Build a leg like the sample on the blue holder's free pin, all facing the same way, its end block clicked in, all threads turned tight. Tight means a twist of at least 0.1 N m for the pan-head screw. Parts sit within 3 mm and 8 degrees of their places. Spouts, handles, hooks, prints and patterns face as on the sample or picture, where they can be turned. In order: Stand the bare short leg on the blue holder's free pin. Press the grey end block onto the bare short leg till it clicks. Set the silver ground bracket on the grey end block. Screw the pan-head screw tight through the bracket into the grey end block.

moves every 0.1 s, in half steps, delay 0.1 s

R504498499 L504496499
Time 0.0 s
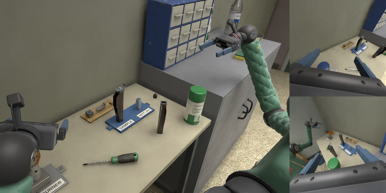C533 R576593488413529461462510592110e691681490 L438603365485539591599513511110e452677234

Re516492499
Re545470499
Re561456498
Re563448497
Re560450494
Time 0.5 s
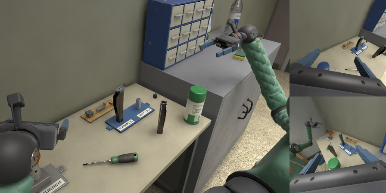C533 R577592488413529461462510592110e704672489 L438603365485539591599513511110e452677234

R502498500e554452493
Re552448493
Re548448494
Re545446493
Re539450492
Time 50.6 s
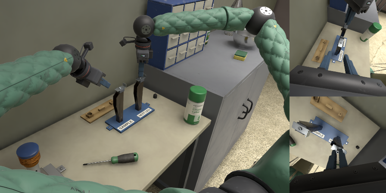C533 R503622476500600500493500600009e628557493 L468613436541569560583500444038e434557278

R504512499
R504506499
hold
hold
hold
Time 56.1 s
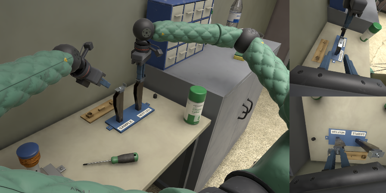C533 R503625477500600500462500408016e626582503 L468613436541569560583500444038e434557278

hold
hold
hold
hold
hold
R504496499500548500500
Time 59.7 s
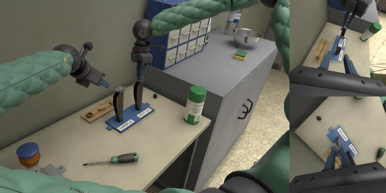C533 R503626477500600500544500410017e621524466 L468613437541569560583500444038e434557279

R502494498500500500500
R502496498
hold
R504498499500494500500
R504498499500458500500
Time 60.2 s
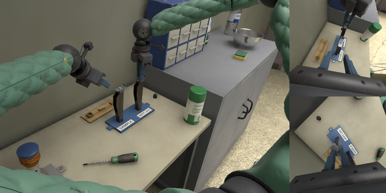C533 R503626476500600500544500410017e621524466 L468613436541569560583500444038e434557279

R502498500500416500500
R504498501500396500500
R504498501500392500500
R502498500500392500500e500558549
R502496498498390500500
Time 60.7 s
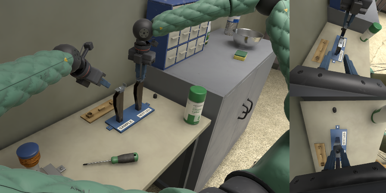C533 R503626477500600500596500472017e625536479 L468613437541569560583500444038e434557279

R502496498498388500500e499558543
R504498499500390500500
R504498499500390500500
R504498499500392500500e493554534
R502498500500390502500
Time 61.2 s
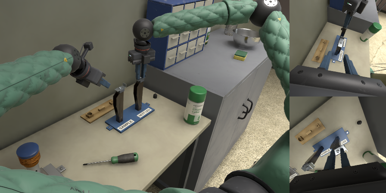C533 R503626476501600500572500569017e627550489 L468613436541569560583500444038e434557279

R502496500500390500500e492552528
R504498499500392500500
R502498498500390500500e488548523
R502498500498392500500
R504498499498390500500e488546519
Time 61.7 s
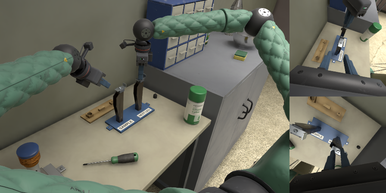C533 R503626477500600501477499597017e628562496 L468613436541569560583500444038e434557278

R504498499500392500500
R502496498500390500500
R504498497500392500500e485542515
R504498499500390500500
R504496499500388500500e486538513
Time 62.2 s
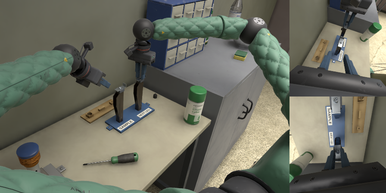C533 R503626476500600500405500530017e627571500 L468613436541569560583500444038e434557278

R502498500500390500500
R502498500500392500500
R502500500500390500500e486538509
R504498499500392500500
R504496499500396500500e487530507
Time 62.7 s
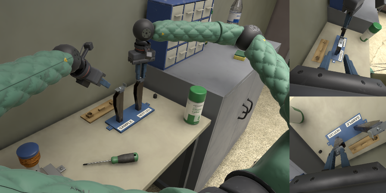C533 R503626477500600500427500432017e626580503 L468613436541569560583500444038e434557278

R504496499500434500500
R502496500500476500500
R502498500
R502498500500500500483
hold
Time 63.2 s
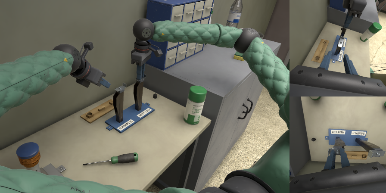C533 R503626477500600500459500409017e626582503 L468613436541569560583500444038e434557278

hold
hold
hold
hold
R504498497500546500500
R504498497500594500500e497484495
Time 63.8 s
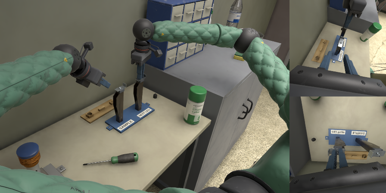C533 R503626477500600500447500415009e626581503 L468613436541569560583500444038e434557278

R504498499500608500500
R504498499500608500500e494478491
R502498500500608500500
R502498500500610500500e494474489
R504498499500612500500
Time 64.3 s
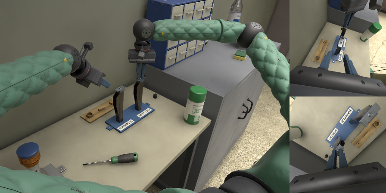C533 R503626477500600500400500503009e627573500 L468613436541569560583500444038e434557278

R504498499500610500500
R504498499500610500500e491472487
R504498499500608500500
R504498497500612500500
R502498500500610500500e488468482
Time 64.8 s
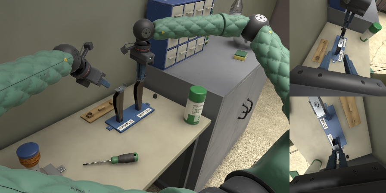C533 R503626477500600500453500588009e628564497 L468613436541569560583500444038e434557278

R502498500500610500500
R504498499500612500500
R504498499500610500500e487464478
R504498499500610500500
R504498497500610500500
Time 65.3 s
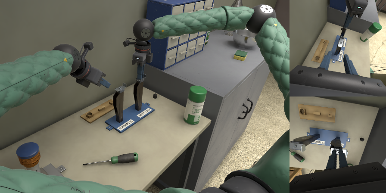C533 R503626477500600500552500585009e628552490 L468613436541569560583500444038e434557279

R504498497500610500500e480462473
R504498499500612500500
R502498500500608500500
R502498500500608498500e474462464
R504498499500610498500
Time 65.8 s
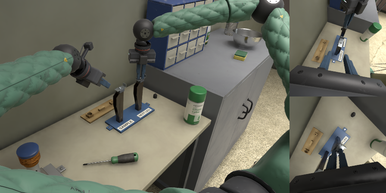C533 R503626477500600500600500498009e626539482 L468613436541569560583500444038e434557279

R504498497500612500500
R504498499500608500500
R504498499500610500500e466456452
R504498499500602500510
R504498499500564500508
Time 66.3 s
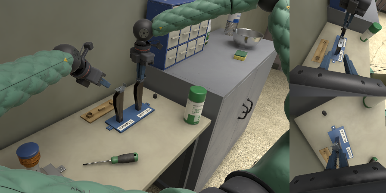C533 R503626476500600500551500414009e622525468 L468613436541569560583500444038e434557279

R504498499500524498500
hold
hold
hold
hold
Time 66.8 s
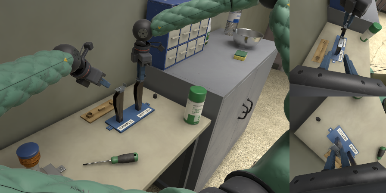C533 R503626477501600500541499409017e621524467 L468613437541569560583500444038e434557279

hold
hold
R502498500500454502500
R502498500500406502500
R504498501500392500500
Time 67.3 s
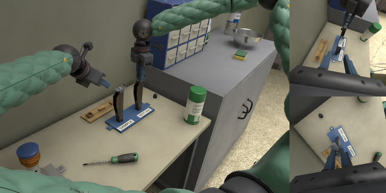C533 R503626476500600500569500428017e623529472 L468613436541569560583500444038e434557279

R504498501500388500500
R502496500500390500500e497558547
R502496498500390500500
R502496498500390500500
R504498499500390500500e494558538
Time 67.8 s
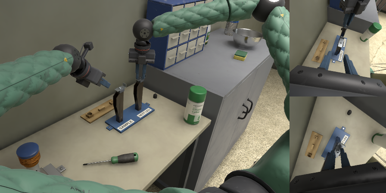C533 R503626476500600500597500524017e627543485 L468613436541569560583500444038e434557278

R504498499500390500500
R504498497500390500500e492552532
R504498499498388500500
R502498500500392500500e489552527
R502498500500392500500
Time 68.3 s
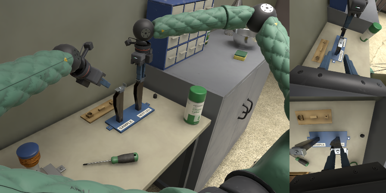C533 R503626477500600500527500596017e628556493 L468613436541569560583500444038e434557278

R502496498500390500500e488546521
R504498499500390500500
R504498499500392500500
R504498499500392500500e488546519
R502498500498390500500
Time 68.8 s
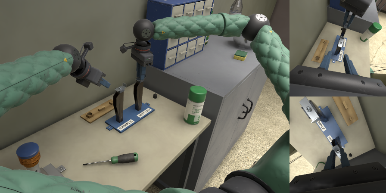C533 R503626477500600500431500572017e628567498 L468613436541569560583500444038e434557278

R502498500500390500500e484540513
R504498499500390500500
R504496497500390500500e486538511
R504498499500390500500
R502498500500390500500e484536509
